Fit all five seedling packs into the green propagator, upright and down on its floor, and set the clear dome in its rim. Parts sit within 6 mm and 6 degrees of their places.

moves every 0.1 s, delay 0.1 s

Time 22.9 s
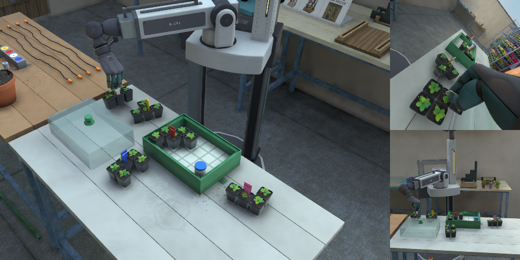C540 R425720594495600497568501426000t515540622i521553620m505554622r488549620l473551606e430671619

R495455492496506505500
R490455485494512504500
R488458475492518504500
R488462464491523504500
R491469455491523504500
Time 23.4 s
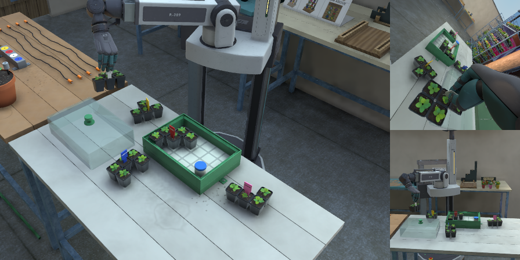C540 R421696586485598489550498414000t515540621i521553620m504554622r488549620l473551606e434652620

R496479450493518504500
R502488446495512503500
R507496444496506502500
R511499448
R514500456499500499500
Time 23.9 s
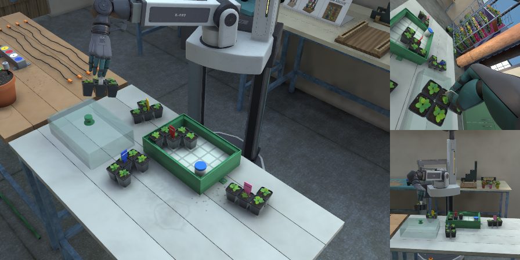C540 R420688561478596485529491405000t515540621i521553620m504554622r488549620l473551606e442646604

R514501467500500498500
R509501479502500497500
R505504489503500497500
R501509495503500497500
R500512498502500497500
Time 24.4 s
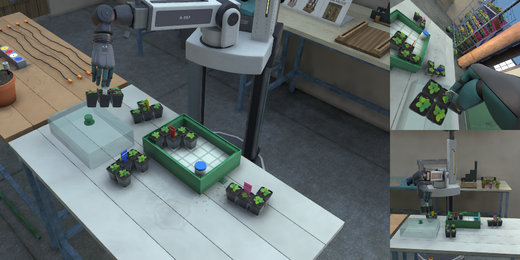C540 R426688546481597487528493404000t515540621i521553620m504554622r488549620l473551606e445646591

R499512499502500497500
R502506497502502498500
R509495493502504499500
R521484486503509499500
R533475477505516499500
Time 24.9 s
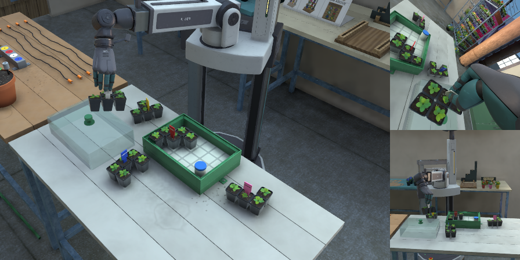C540 R429691544485599492523496403000t515540621i521553620m504554622r488549620l473551606e445648588

R543474469506522498500
R550481464507526496500
R553489462507528495500
R553495461506529494500
R551501463505529494500
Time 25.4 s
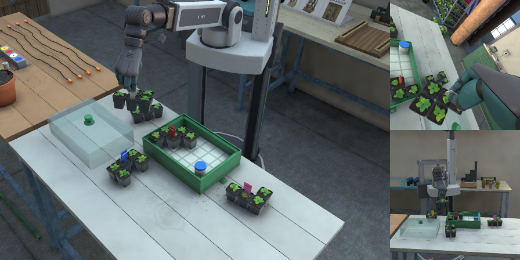C540 R455681526493599510477508403000t515540621i521553620m504554622r488549620l473551606e473637570

R549508464504529493500
R544516468503527493500
R538524473503524493500
R530525479502519494500
R519518486501512496500
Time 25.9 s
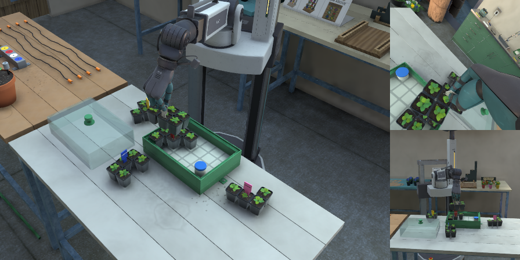C540 R481689509512598517435520427000t515540621i521553620m504554622r488549620l473551606e496640548

R509510493500506497500
hold
hold
R499499500500500500500
hold
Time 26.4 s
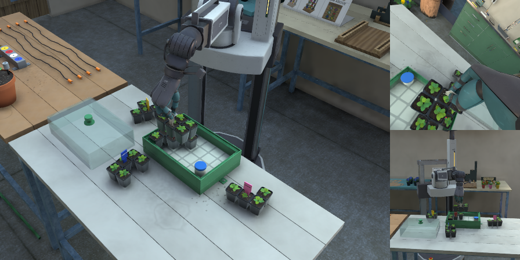C540 R485693507516597516430522432000t515540621i521553620m504554622r488549620l473551606e501644543

hold
hold
hold
R498500500
hold
hold
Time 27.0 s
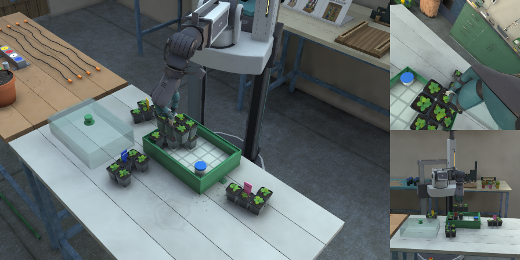C540 R485693507516598516430522432000t515540621i521553620m504554622r488549620l473551606e501644544

hold
R499502500500501499500
R498506500500502498500
R498512499500502498500
R498518499500502498500
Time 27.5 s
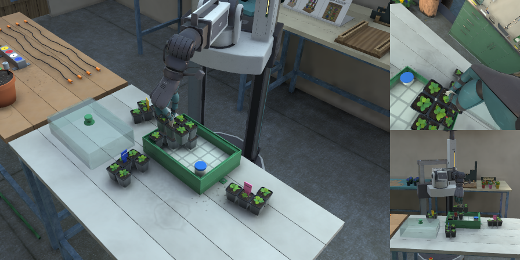C540 R485695507518597515429523434000t515540621i521553620m504554622r488549620l473551606e500645544

R499523499
R499527500
R499528500
R499527500
R499526500t503516493m500494497
